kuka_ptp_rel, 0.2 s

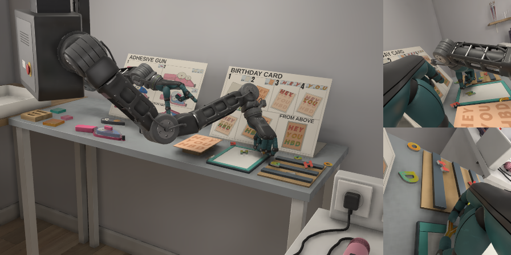R joints 37 11 -6 71 -25 -104 78, 620 -399 872, -2 0 -100, 6 -100 0, 14, tips 17 26 106, 17 67 108, 6 44 67, -10 42 60. L joints 43 33 -66 121 26 -36 51, 443 -108 997, 12 -61 -78, -68 52 -51, 72, tips 15 12 123, 15 -106 124, 6 -44 75, -10 -40 66. Torso joints 353. Base. Camera -364 -1582 1435, 48 83 -30, 87 -49 3

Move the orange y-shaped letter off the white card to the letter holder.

R: PTP_REL {A1 -1.01, A2 2.43, A3 -1.24, A4 3.35, A5 3.61, A6 1.83, A7 -5.47}
R: GRIP(12.1)
L: PTP_REL {A1 0.10, A2 0.00, A3 0.04, A4 0.09, A5 0.09, A6 -0.13, A7 0.03}
L: GRIP(71.8)
SET_torso({t1 -1.1})
